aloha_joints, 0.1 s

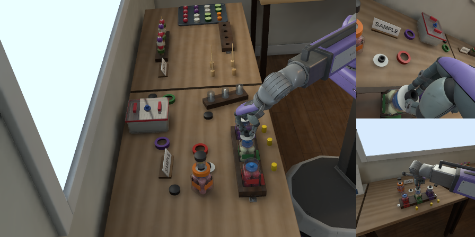R joints -22 96 83 -30 -90 78, 629 147 145, -6 10 -99, 53 -84 -12, 14, tips 15 33 121, 24 61 122, 6 62 123, -8 29 65, -17 31 57. Torso joints 684. Base. Camera 1130 1054 1071, -21 -74 -64, -93 34 -9
[-0.385, 1.667, 0.083, -0.516, -1.563, 1.367, 0.15, 0.015, 0.033, 0.121, 0.024, 0.061, 0.122, 0.006, 0.062, 0.123, -0.008, 0.029, 0.065, -0.017, 0.031, 0.057, 0.684, 0.000, 0.000, 0.000]

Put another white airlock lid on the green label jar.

[-0.385, 1.667, 0.083, -0.516, -1.563, 1.367, 0.01, 0.017, 0.047, 0.116, 0.022, 0.054, 0.120, 0.006, 0.052, 0.119, -0.008, 0.029, 0.063, -0.016, 0.031, 0.058, 0.684, 0.000, 0.000, 0.000]
